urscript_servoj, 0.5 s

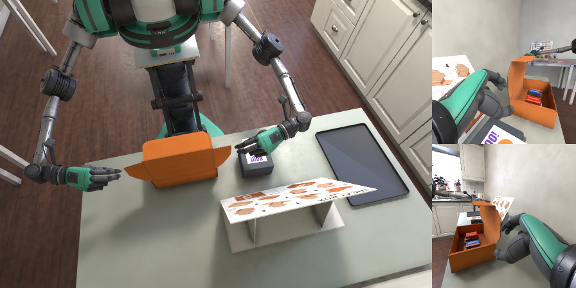R joints 47 41 -34 48 131 -83 -59, 536 -252 171, -21 74 -64, 62 60 50, 46, tips 15 16 124, 24 78 126, 7 77 125, -10 40 66, -21 39 59. L joints 49 40 -39 53 132 -79 -56, 539 210 171, -24 -72 -64, -61 63 -48, 46, tips 15 -16 124, 24 -77 125, 6 -77 125, -10 -40 66, -21 -39 59. Torso joints 318. Base. Camera 961 45 927, -51 8 -86, 21 98 -4
servoj([0.8284, 0.7213, -0.5977, 0.8464, 2.2847, -1.4540, -1.0296]) # right
rq_move(132) # right
set_thumb([0.015, 0.016, 0.124]) # right
set_index([0.024, 0.078, 0.126]) # right
set_middle([0.007, 0.077, 0.125]) # right
set_ring([-0.010, 0.040, 0.066]) # right
set_little([-0.021, 0.039, 0.059]) # right
servoj([0.8534, 0.7019, -0.6894, 0.9191, 2.3007, -1.3789, -0.9859]) # left
rq_move(132) # left
set_thumb([0.015, -0.016, 0.124]) # left
set_index([0.024, -0.077, 0.125]) # left
set_middle([0.006, -0.077, 0.125]) # left
set_ring([-0.010, -0.040, 0.066]) # left
set_little([-0.021, -0.039, 0.059]) # left
set_torso([0.318])
set_base([0.000, 0.000, 0.0000])

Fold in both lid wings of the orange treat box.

servoj([0.7672, 0.7405, -0.5828, 0.9733, 2.2873, -1.3830, -0.9872]) # right
set_thumb([0.014, 0.016, 0.124]) # right
set_middle([0.007, 0.078, 0.125]) # right
set_ring([-0.010, 0.041, 0.065]) # right
set_little([-0.021, 0.040, 0.059]) # right
servoj([0.7944, 0.7234, -0.6791, 1.0460, 2.2979, -1.3048, -0.9462]) # left
rq_move(131) # left
set_little([-0.021, -0.040, 0.059]) # left
set_base([0.000, 0.000, -0.0003])
